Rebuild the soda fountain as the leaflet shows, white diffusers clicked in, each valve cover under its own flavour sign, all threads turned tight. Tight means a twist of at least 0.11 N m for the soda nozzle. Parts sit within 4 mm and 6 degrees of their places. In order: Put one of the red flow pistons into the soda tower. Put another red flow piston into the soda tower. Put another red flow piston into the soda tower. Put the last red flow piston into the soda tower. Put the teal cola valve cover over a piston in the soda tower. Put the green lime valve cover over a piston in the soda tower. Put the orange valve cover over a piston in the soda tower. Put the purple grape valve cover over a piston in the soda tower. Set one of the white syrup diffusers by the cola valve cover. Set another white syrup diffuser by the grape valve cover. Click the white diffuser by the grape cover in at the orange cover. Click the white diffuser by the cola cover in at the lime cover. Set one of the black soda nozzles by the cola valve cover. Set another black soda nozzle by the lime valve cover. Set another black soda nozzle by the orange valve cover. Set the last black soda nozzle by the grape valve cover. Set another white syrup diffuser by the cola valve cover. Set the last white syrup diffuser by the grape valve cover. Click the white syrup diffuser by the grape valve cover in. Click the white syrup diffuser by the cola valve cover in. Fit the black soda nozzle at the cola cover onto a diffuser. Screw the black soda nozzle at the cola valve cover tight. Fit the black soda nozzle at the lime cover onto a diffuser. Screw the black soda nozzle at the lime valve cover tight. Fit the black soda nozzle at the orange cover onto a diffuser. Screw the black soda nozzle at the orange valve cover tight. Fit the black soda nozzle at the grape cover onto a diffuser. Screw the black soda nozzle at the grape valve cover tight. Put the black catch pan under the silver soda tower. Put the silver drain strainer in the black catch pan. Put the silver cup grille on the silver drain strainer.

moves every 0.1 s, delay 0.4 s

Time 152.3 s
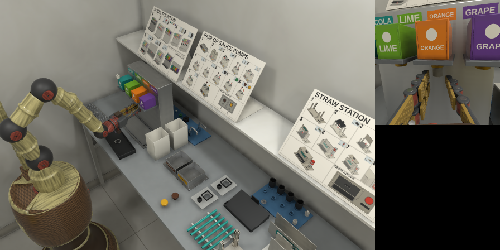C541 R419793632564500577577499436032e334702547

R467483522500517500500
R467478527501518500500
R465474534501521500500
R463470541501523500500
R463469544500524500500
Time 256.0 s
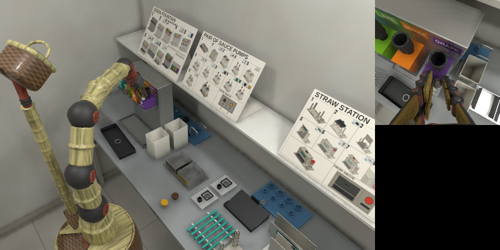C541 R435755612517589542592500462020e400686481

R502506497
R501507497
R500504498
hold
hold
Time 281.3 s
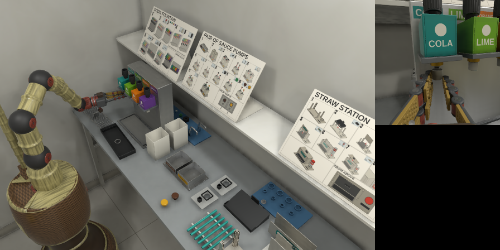C541 R395794670593499536536500407019e317712582

R500484499
Re499503496
hold
R501491499
R501497499
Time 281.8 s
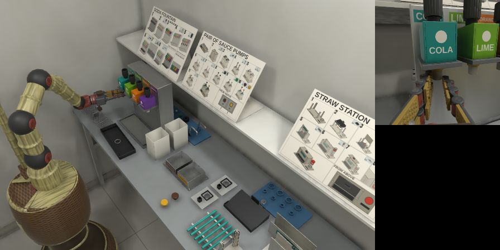C541 R394792670593502536536499407019e317710579

R501500499
R500502499
hold
hold
hold
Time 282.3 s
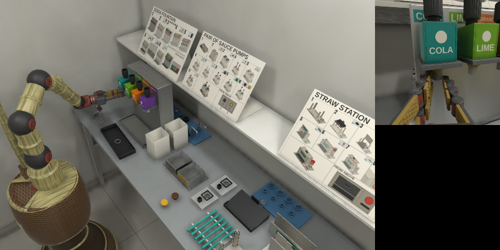C541 R395792670593501537537500407019e317710579

hold
R500502499500500501512
hold
hold
hold
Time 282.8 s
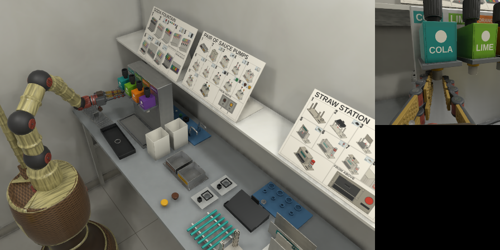C541 R395792670593499536536500407019e317712581

hold
hold
R497498496
R486498491500499500500
R473498485500498500507
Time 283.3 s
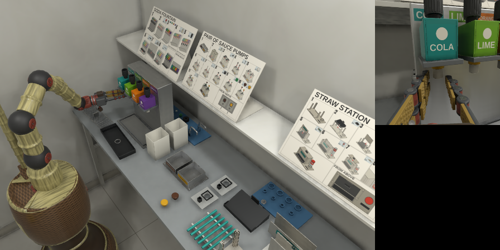C541 R395793671593500536536500407031e317712581

R465494479500495500500
R466487476500493500512e487487470
R478471479500491500500e491481458
R491456486500490500517e496477449
R504442495500490500500
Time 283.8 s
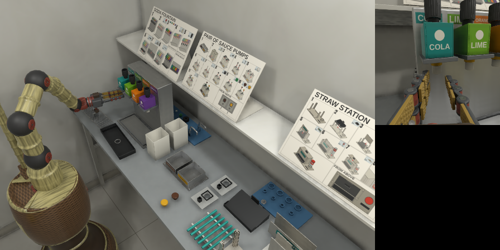C541 R387793667592500538538500408032e315711578

R512438501500490501500
R518444507500491500500
R521457509500492500500
R520476511
R516490510
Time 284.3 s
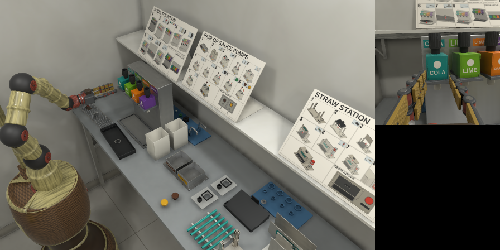C541 R381774660585500553553500415049e311700555

R509498506
R503498501
hold
hold
hold
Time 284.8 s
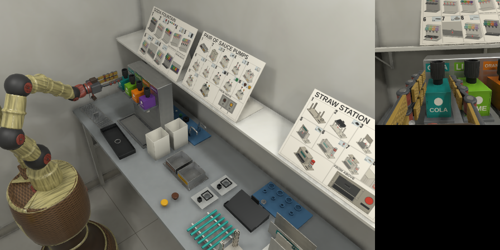C541 R390760665580500561561500420049e311694545

hold
R500499499
R500499499
hold
hold
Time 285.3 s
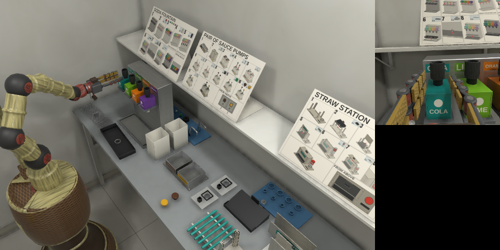C541 R390759665580500560560500420049e312695545

hold
R507497503
R514496508501500500500
R516496510
R513498508
R510497505
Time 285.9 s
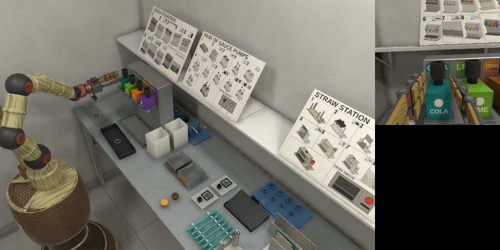C541 R391760666580500560560500420049e312695546

R507498503500500500480
R505498502
R504498501
R502499500
hold
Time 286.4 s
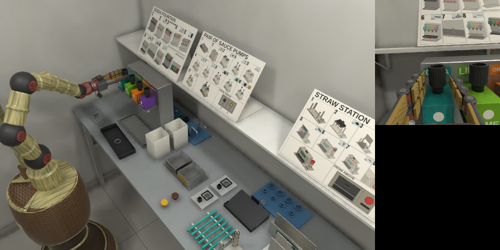C541 R398759671580500560560500420049e314696550

hold
hold
hold
hold
hold
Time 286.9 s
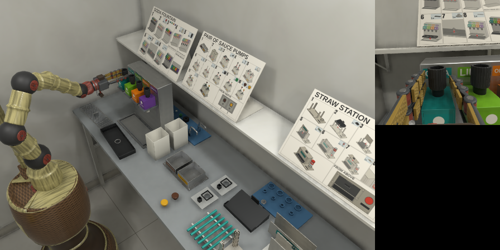C541 R399759672580500560560500420049e315696552

hold
hold
hold
R500498498
hold
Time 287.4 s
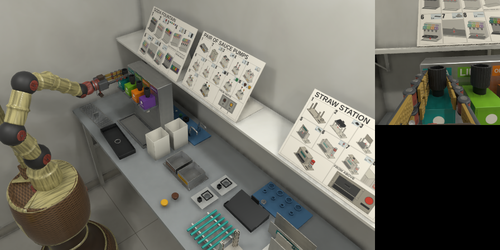C541 R399759672580500560560500420034e315696552

hold
R489491490501504500500
R478486482501509500500
R467488474500515499500
R463498472500518499500
R465517474499521500500
R472534479499522500500
R481549486500523500500
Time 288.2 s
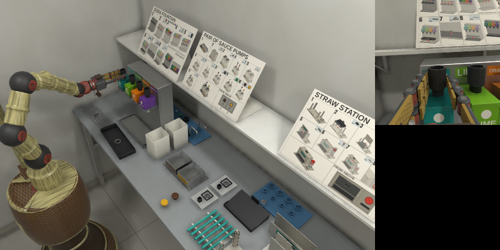C541 R395757669583499556556501417034e313695549

R489558492500523499500
R497561498500523499500
R504561503500523499500
R513553509500522500500
R520545515500520500500
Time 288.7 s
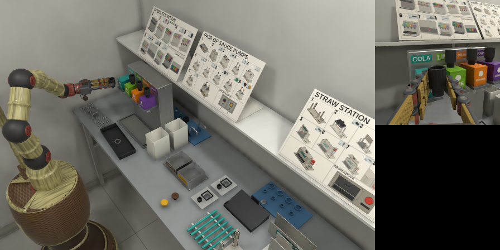C541 R380768658597500525525501403034e309698563

R525532520500519501500
R528520524500518500500
R527507523500516500500
R522497518500512500500
R514491511500508500500
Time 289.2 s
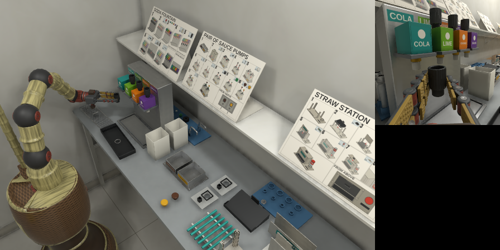C541 R384797662599499484484500401034e311722600

R506491504
hold
hold
hold
hold
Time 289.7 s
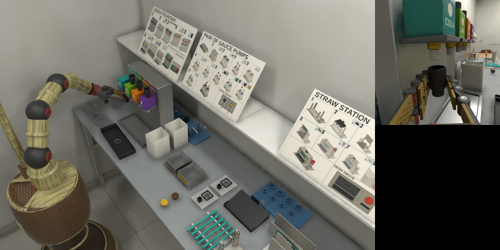C541 R396802673591500459459500409034e320739617

hold
R500498499
hold
hold
hold
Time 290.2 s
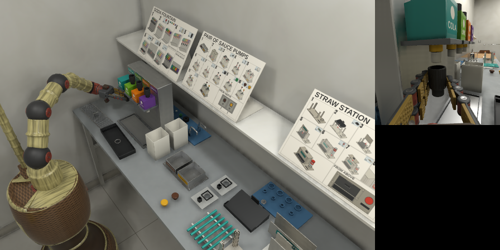C541 R396801673591500458458500409034e320740617

R500491498502500501500
R500485498503500502500
R500480498
R500481498
R500482499
R500484499
R500488499
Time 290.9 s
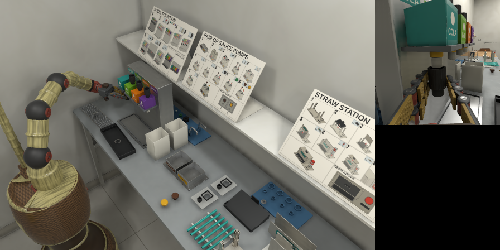C541 R396798673591502458458501409034e320737616

R500494498500499500500
R500496498500494499500
R499496497500486500500
R500496496501477500500
R500496495501470500500
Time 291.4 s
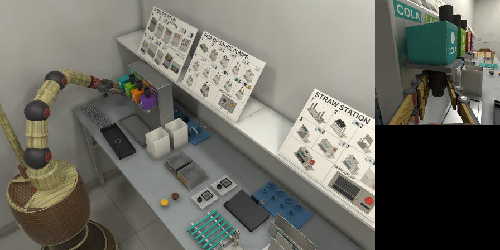C541 R396792673591503458458501409034e320733614

R500496495501468499500
R501496495501468499500
R501496495501469500500
R502496496501469500500
R502496496501469500500
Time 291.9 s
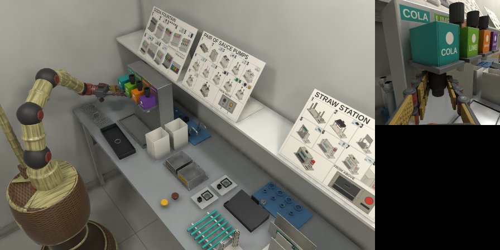C541 R396792672600502495495501400034e316721601

R503496496501469500500
R503496497501471500500
R502496497501473500500
R502496497501474500500
R502496498501475501500
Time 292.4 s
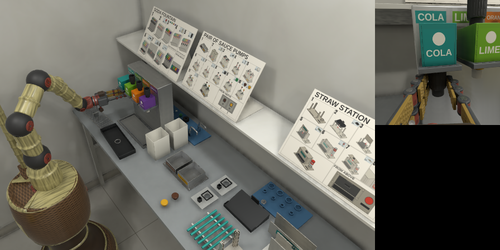C541 R396791670585502552552500415034e319708575

R502496498501475501500
R502496498502475500500
R502496499502474500500
R502496499501477501500
R501497499501481501500
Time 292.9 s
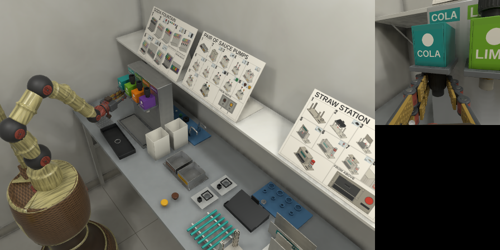C541 R397791669549502587587500451034e326705559

R500497499501489501500
R500498499501495501500
R499498499
hold
hold
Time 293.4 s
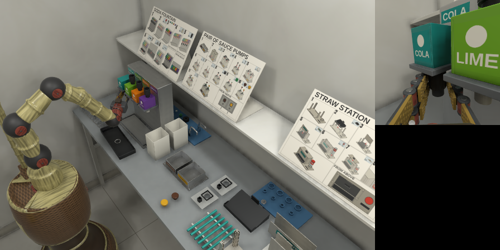C541 R399791669510502599600500490034e340707558

R500498498501500501510
R500497497501501501509
R499497498501508501500
R499497498501516501500
R498497499501522500500
R497499499500525500500
R497500500500527500500
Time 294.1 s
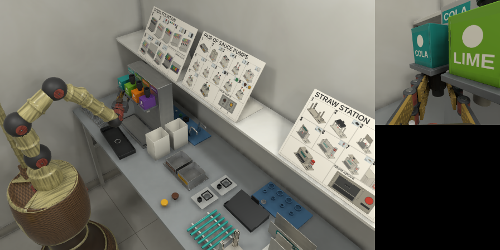C541 R399791669508502600600500492034e342708558

R498500500500528501500
R498500500500529501500
R498500500499529501500
R497500500499529500500e483508526
R497500501499530500500
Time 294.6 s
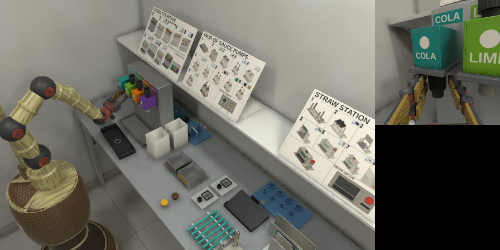C541 R398790669544501590590500456043e329706558

R498500501500534500500
R498498502500537500500
R498500503500539500500
R498499503500540500500
R498500502500539500500
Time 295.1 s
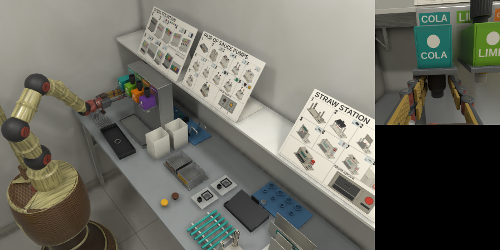C541 R397791670582502558558501418043e320708568

R498500501500537500500
R499500501500532500500
R500499500500525500486
R500498499500516500500
hold
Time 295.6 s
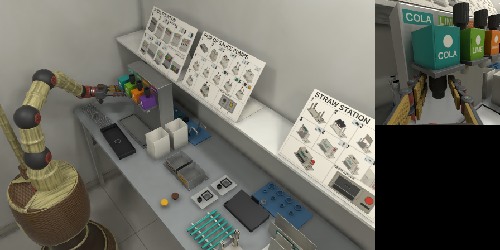C541 R396791672600502495495502400043e316720597

hold
hold
hold
hold
R500498498500496500500
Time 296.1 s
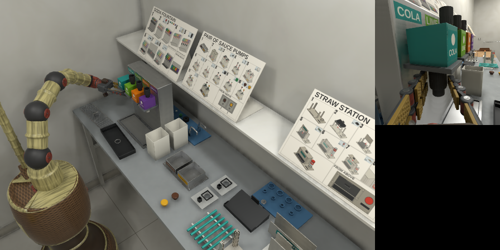C541 R396791673591503458458501409038e319734613

R500497497500490500500
R500497496500480500500
R500497495500473499500
R500497495501469499500
R501497495501468500500
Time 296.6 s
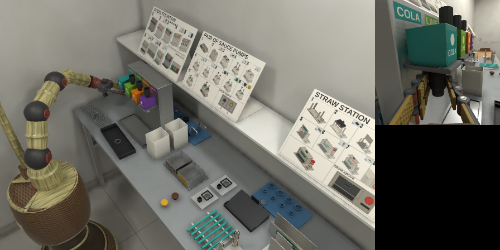C541 R396791673592503460460501408033e319733612

R502496495501468500500
R502496495501468500500
R503496495501469500500
R503496495501469500500
R503497496501470500500
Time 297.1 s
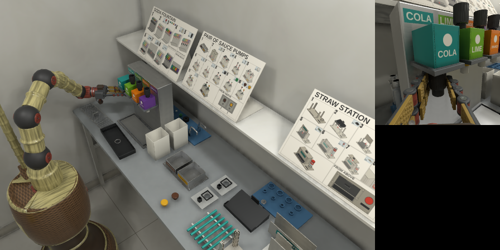C541 R396791671600502508508501400033e316717591

R503497496501472500500
R503497496501474501500
R503497497501475501500
R503497497501475500500
R503497497501474500500
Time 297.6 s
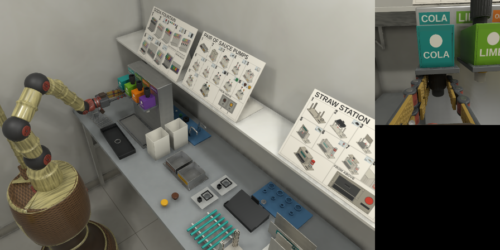C541 R396791670578502563563500422033e320707566

R503497497501473500500
R503497497501474500500
R503497498501478500500
R502497498501485501500
R501497498501493501500
